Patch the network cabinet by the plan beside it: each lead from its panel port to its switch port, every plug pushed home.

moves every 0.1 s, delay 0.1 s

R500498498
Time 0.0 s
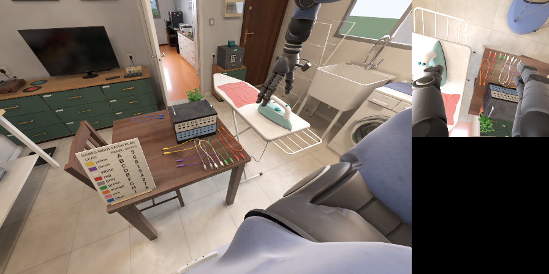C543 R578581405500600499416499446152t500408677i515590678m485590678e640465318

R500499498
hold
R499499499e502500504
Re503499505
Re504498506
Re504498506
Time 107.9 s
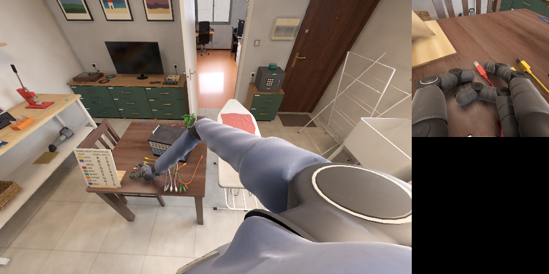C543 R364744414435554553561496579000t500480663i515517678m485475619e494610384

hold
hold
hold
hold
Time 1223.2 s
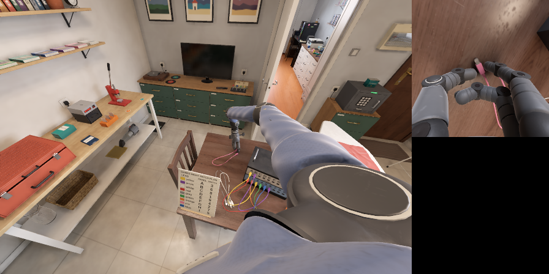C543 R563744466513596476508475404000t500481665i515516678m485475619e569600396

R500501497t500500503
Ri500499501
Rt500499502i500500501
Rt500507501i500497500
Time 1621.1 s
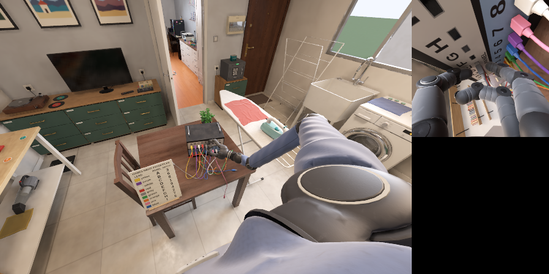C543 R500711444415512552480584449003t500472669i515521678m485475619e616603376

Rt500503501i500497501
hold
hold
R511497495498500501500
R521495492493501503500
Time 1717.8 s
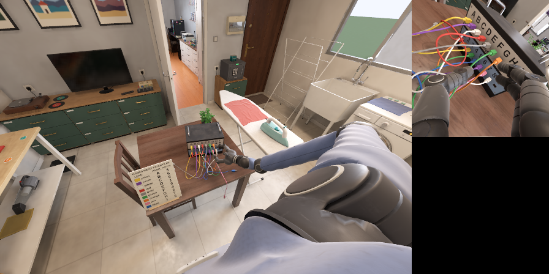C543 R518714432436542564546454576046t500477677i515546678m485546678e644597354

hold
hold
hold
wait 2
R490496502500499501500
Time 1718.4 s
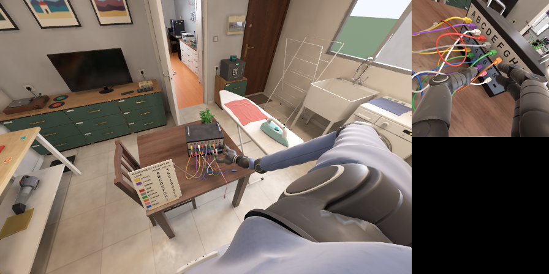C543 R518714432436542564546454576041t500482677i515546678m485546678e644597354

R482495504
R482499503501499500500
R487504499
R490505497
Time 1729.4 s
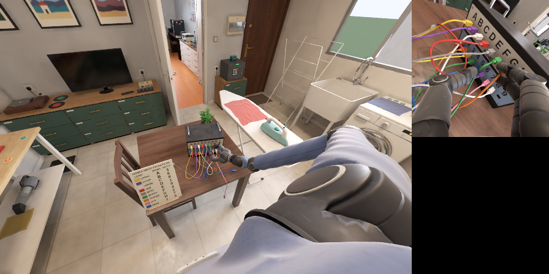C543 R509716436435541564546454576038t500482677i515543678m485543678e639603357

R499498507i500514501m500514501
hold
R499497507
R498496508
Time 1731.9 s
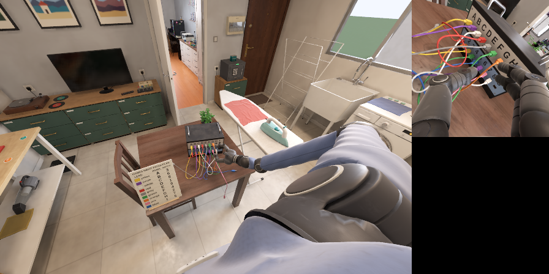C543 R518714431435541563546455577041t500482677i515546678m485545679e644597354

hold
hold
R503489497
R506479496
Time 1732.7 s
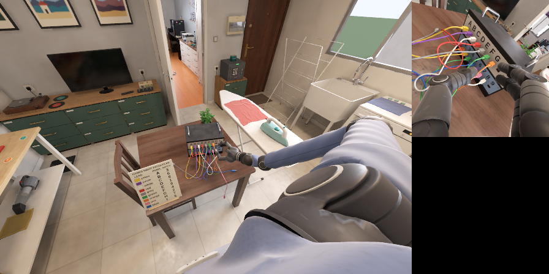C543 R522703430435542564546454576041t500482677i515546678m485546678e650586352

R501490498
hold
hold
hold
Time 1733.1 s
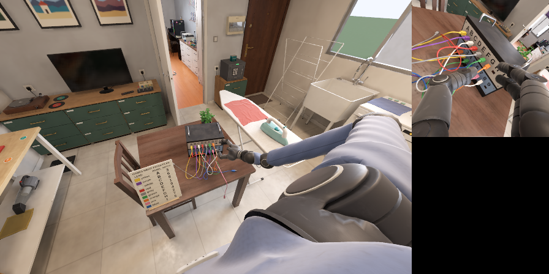C543 R522700430435541563546455577041t500482677i515546678m485546678e650585352

Rt500488500i500487500m500487500
Ri500488501m500481497
Ri500488501m500481497
Ri500488500m500482495
Ri500487500m500482494
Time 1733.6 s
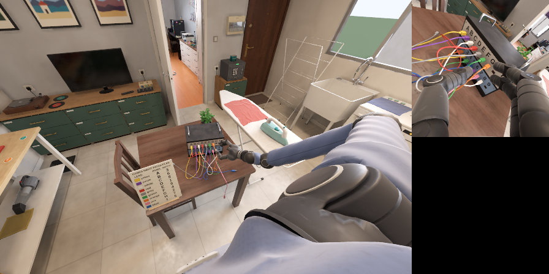C543 R522700430435541563546455577038t500471677i515534679m485528676e650585352

Ri500487499m500483493
Ri500488499m500483493
Rm500484492
Rm500484491
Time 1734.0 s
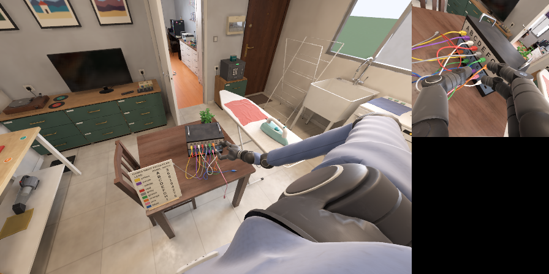C543 R522700430435541563546455577020t500470677i515519679m485507668e650585352

Rm500485490
Rm500486489
Rm500487489
R500495499m500487488
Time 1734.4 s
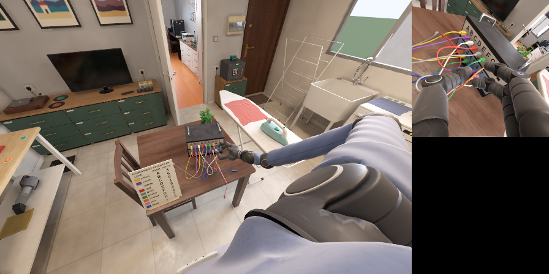C543 R522700430435541563546455577010t500470676i515516678m485489656e650585352

R500476498m500488488
R499455498m500491488
R496441498m500494491
R492436498m500496492
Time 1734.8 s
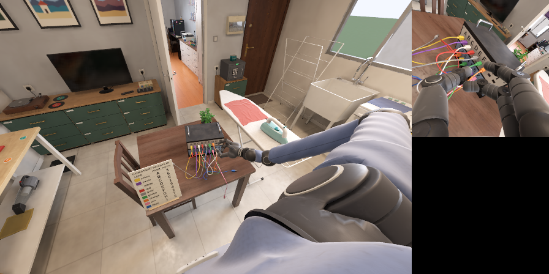C543 R522688430435541564546455576003t500470677i515516678m485476642e654574350

R490435498t500501499m500498493
R488434498t500505497m500499494
R485435498t500504497m500500494
R483436498m500500494
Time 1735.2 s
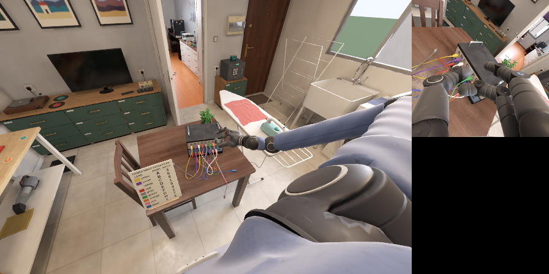C543 R518661429435542564546454576000t500473675i515516678m485473634e658558347

R480436498t500502497m500500494
R476437498t500503497m500500494
R471442497t500503497m500501494
R464448497t500504497m500501494
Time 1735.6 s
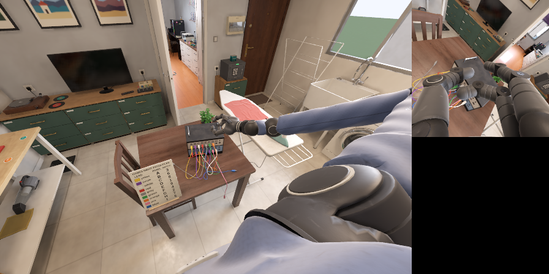C543 R509635429435542564546454576000t500477671i515516678m485473626e660551345

R454467497m500501494
R446487497501499499500
R445504497505497495500e470547534
R450511497509494490500e468544531
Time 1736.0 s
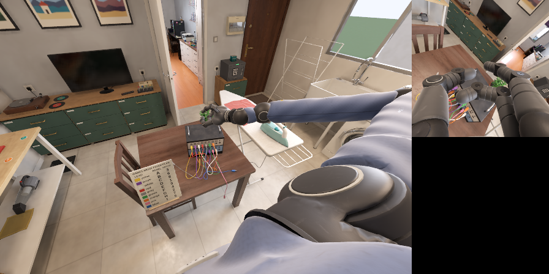C543 R489625428435542563544453577000t500480669i515516678m485475619e652566355

R458510497515490484500e471535526
R468509496517488480500e477524520
R481505497518487479500
R483505496518487479500
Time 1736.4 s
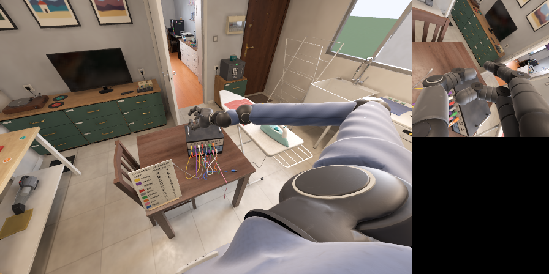C543 R474629428435544563520430569000t500480669i515516678m485475619e641578364

R485504497518487479500
R486504498518486480500
R486503499518486480500
R487503499518486479500
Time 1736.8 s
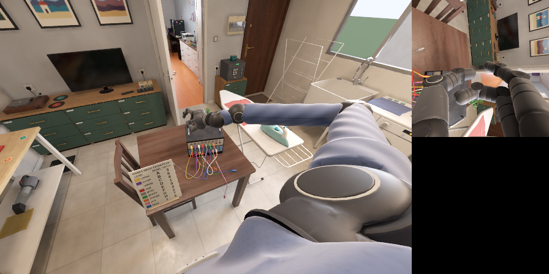C543 R468632427436546562484413547000t500480669i515516678m485475619e635583369

R488502498518486479500
R489502497517486480500
R489501498517486480500
R489501498517485480500e490500508
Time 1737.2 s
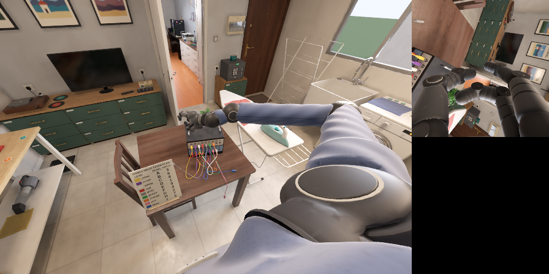C543 R464633427437548561451415517000t500480669i515516678m485475619e630585372

R489502498518485480500e491500507
R490503498518485480500e491501506
R490504498517485480500e491501507
R491504498517485480500
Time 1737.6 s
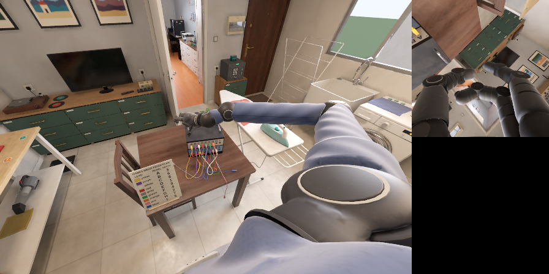C543 R459635427438550560428433482000t500480669i515516678m485475619e625586376

R491506498517485480500
R490506498517484480500
R490508498516484481500
R491509498516484481500
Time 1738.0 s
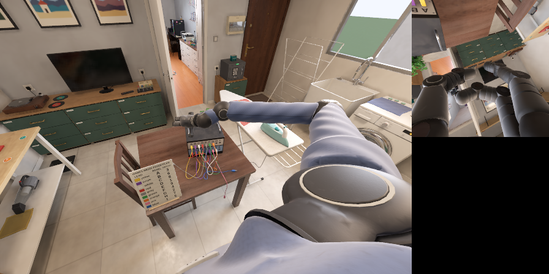C543 R455638427439553559421463451000t500480669i515516678m485475619e621587379

R492510498517484480500
R492510498517484480500
R491511498517483481500e492499505
R491512498517483481500
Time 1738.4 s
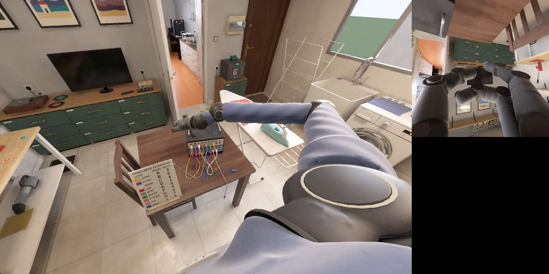C543 R452643427440556558431501428000t500480669i515516678m485475619e616588381

R492513498516483481500
R492514498516483481500
R492514499516483481500
R492515498516482481500
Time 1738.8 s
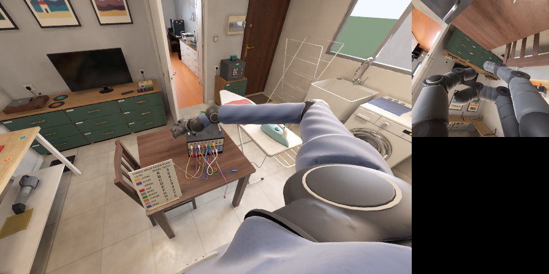C543 R449650427441558557456536418000t500480669i515516678m485475619e612590384

R492516498516482481500
R493517498517482482500
R493518498517482482500e492500504
R493518499516482482500
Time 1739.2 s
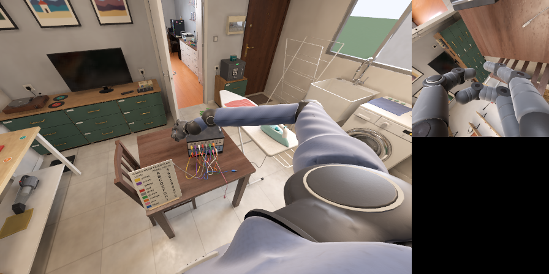C543 R446658427442560556491563423000t500480669i515516678m485475619e608591386

R492518498516482482500
R492519498516482482500
R493521499516481482500
R493521499515481482500
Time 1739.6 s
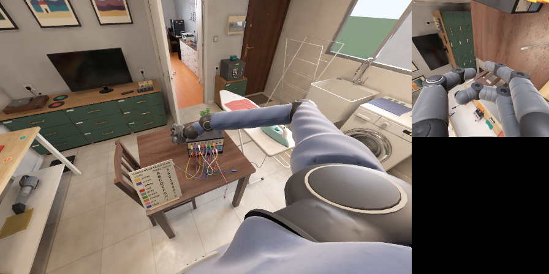C543 R443667427444562555528577442000t500480669i515516678m485475619e603592388

R493523498515481482500
R493524498515481482500
R492525498515481482500e486500507
R492526498516480482500
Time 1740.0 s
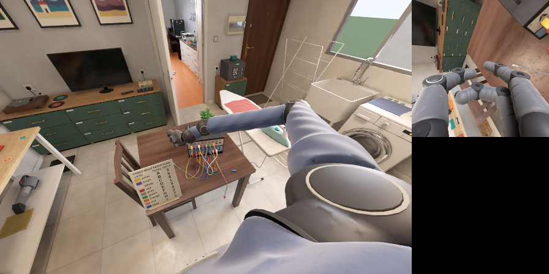C543 R440678427445565553561574473000t500480669i515516678m485475619e596593390

R493527499515480483500
R493529498515480483500
R494531499515481483500
R494531498514482484500
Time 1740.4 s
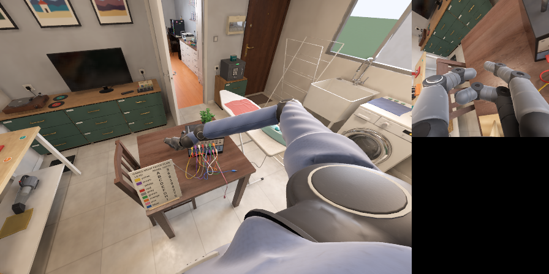C543 R437690427446566552581558509000t500480669i515516678m485475619e589594392

R496520498509488490500
hold
hold
hold
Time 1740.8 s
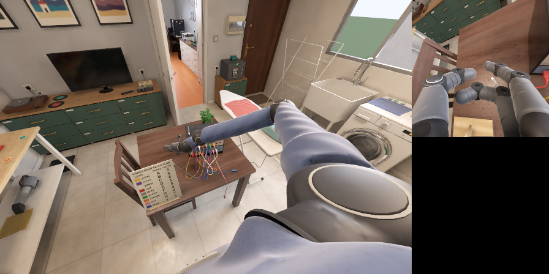C543 R436697426447567551584547527000t500480669i515516678m485475619e587595393

R497516499505492493500
R493535499511485487500e478505505
R492548499513482486500
R493552499511484487500
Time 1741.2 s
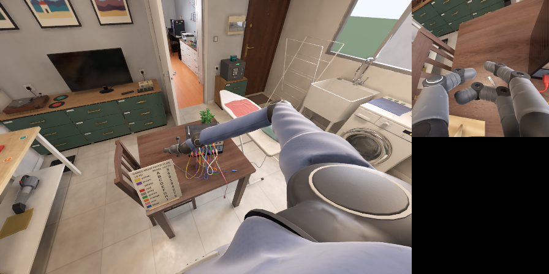C543 R434707427447568551584534543000t500480669i515516678m485475619e579597395

R496553499507490491500
R498550499504496496500
R500543498
R500533498
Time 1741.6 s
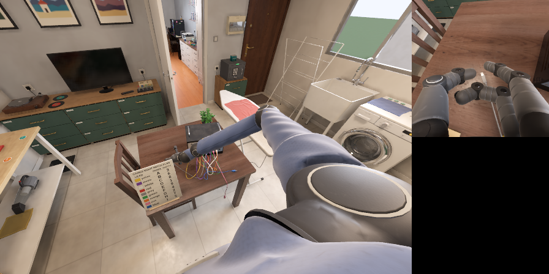C543 R433730427448569550581520556000t500480669i515516678m485475619e570607393

R500519499
R500507498
R500500498
hold
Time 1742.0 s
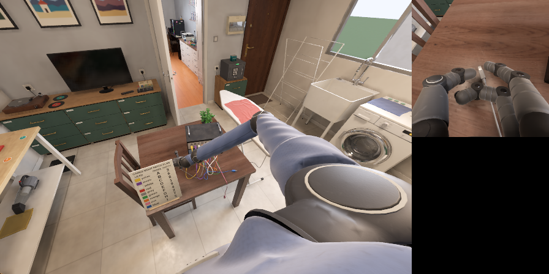C543 R433738426448569550581520556000t500480669i515516678m485475619e568610392

hold
hold
R500499500500499500500
R500500499500500500500
R502505497500502500500
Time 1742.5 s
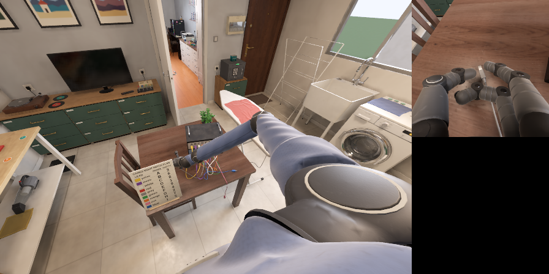C543 R433738427448569550580520556000t500480669i515516678m485475619e568610392

R502510494500503499500
R502512495
R500511498500501500500
R500507499
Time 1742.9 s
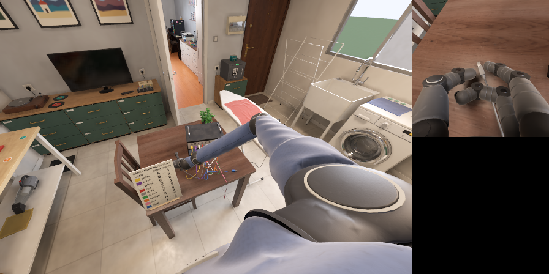C543 R434742425450570551582520554000t500480669i515516678m485475619e566613391

R498502500
hold
R498499500
hold
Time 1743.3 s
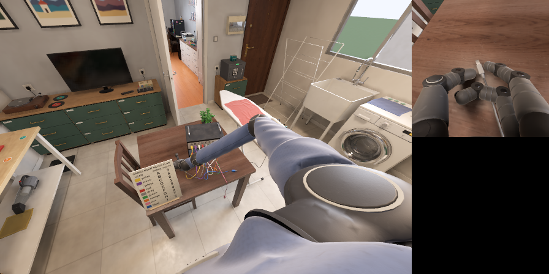C543 R433744426450570551582520553000t500480669i515516678m485475619e566614391

R499498499
hold
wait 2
R499501498500501500500
R498503498
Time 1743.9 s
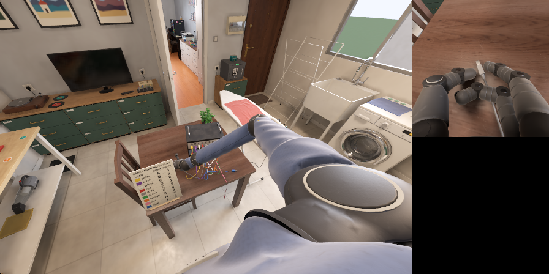C543 R433744426450570552583520553000t500480669i515516678m485475619e565614391

R498502498500501500500
Ri500501500
Ri500502500
hold
Rt500500499i500503501
R500501499t500502497
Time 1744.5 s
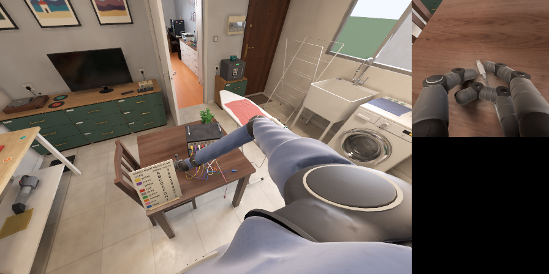C543 R432745426450570552583520552000t500481667i515516677m485475619e564615391

Rt500501497i500503502
R500502499t500500499i500504503
Rt500499502
hold
Rt500499502i500505503
Rt500507501i500499502
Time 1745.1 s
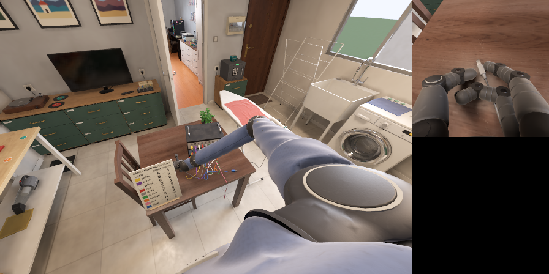C543 R432745426450569552583520552000t500480668i515516678m485475619e564615391

Ri500482492
Rt500507500
Rt500509497
Rt500511494i500487494
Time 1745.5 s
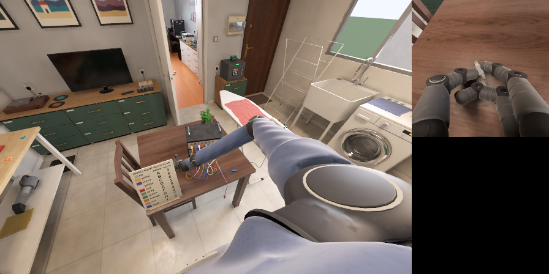C543 R432745426450569552583521552000t500485668i515509676m485475619e564615391

Rt500512494i500486493
Rt500513494
Rt500514493
Rt500515493
hold
Rt500516492
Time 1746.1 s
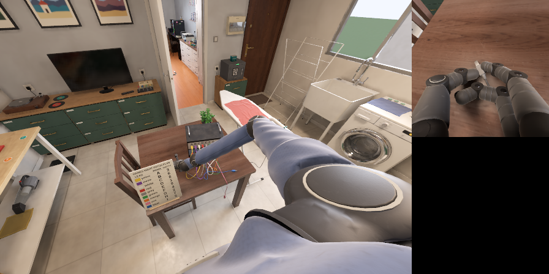C543 R432745426450569552583521552000t500486668i515510676m485475619e564615391

Rt500516492
Rt500516492
hold
R503501501
R503500501
R502497500t500514493
R501494500t500513494
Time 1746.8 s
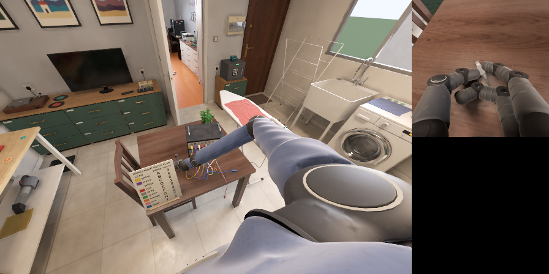C543 R432745426450570552583521552000t500488668i515512676m485475619e565615391

R501490500t500511494
R500488499t500508495
R500488498t500505496
R499489498t500503496
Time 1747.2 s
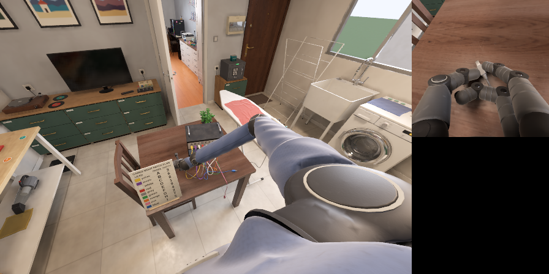C543 R432741426450570552583520552000t500488668i515512676m485475619e566613391

R499492499
R500494499
R500496499
R500496499
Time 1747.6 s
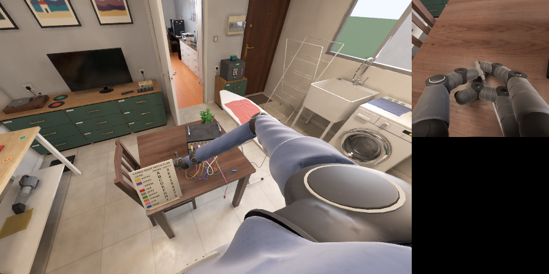C543 R432739426451570552583520552000t500485668i515508675m485475619e567612392

hold
R500498499
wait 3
R502499501499500500500
R505501503497499500500
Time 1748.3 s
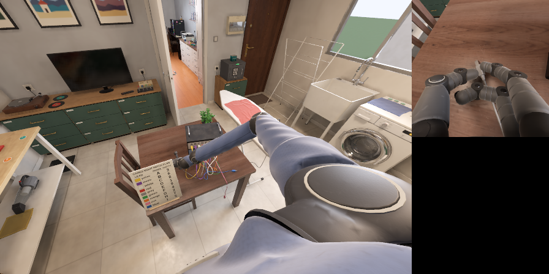C543 R432738426450570552583520552000t500484668i515508675m485475619e567611392

R509503507495498500500
R512505510493498501500
R508507511494498501500
R502510510496499500500
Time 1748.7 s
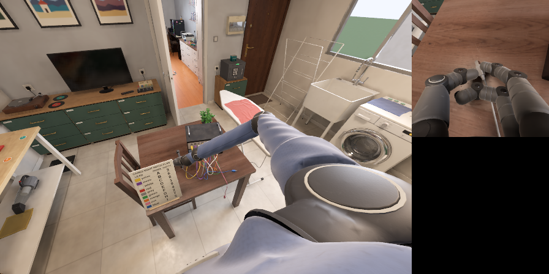C543 R436741429449573545582525552000t500484668i515508675m485475619e570610392

R499508506
R499504502499499500500
R500500500
R500499500500500500500
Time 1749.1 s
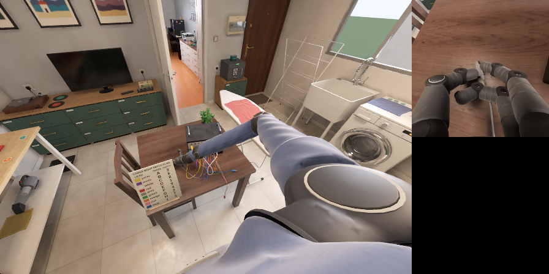C543 R436744432448574542581527553000t500484668i515508675m485475619e569611392

R500499500
hold
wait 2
R500500499
R500502499
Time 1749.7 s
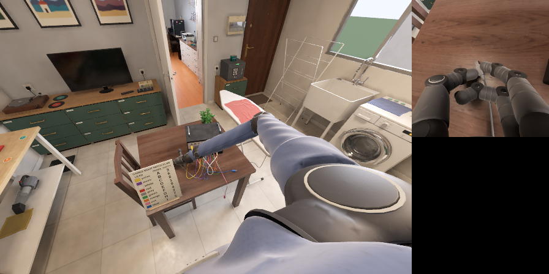C543 R436744432448574542581527552000t500484668i515508675m485475619e569611392

hold
hold
Rt500488501i500511501
Rt500485502i500512502
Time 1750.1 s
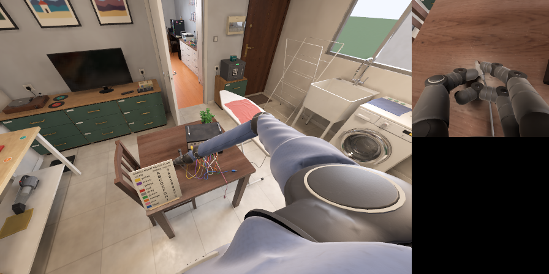C543 R436745433448574542581527552000t500483667i515508674m485475619e569611392

Rt500488500i500513503
Rt500490500i500514503
Rt500498501i500518505
Rt500501501i500519505
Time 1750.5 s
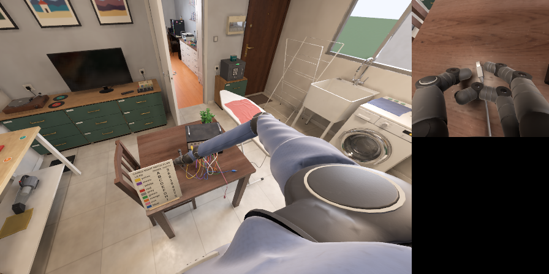C543 R436745432448574542581527552005t500468668i515518676m485475619e569611392

Rt500503501i500517504
Ri500515504
Ri500512504
Ri500508504
Ri500505504
Ri500504503
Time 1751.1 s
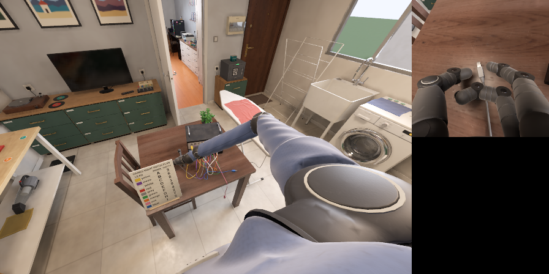C543 R436744433448574543581526553004t500471669i515521677m485475619e569611392

R500501499i500504503
R500494499i500506503
R499487499i500507504
R499483500i500504501
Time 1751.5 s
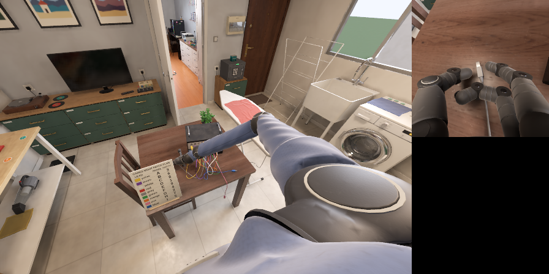C543 R436743432448574543581526552005t500471669i515523679m485475619e570610392

R499482498t500501500i500498499e503490504
R501488498i500496498e502492503
R500493499
Ri500498499
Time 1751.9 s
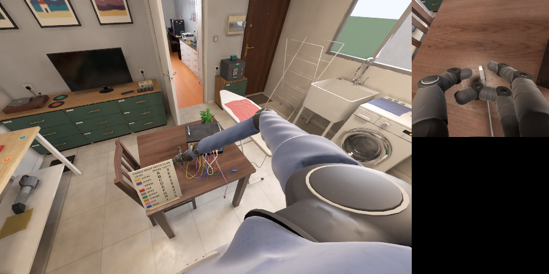C543 R436738432448574542581526552004t500472669i515522679m485475619e571606393

hold
R500499499
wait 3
Rt500508499i500496500
hold
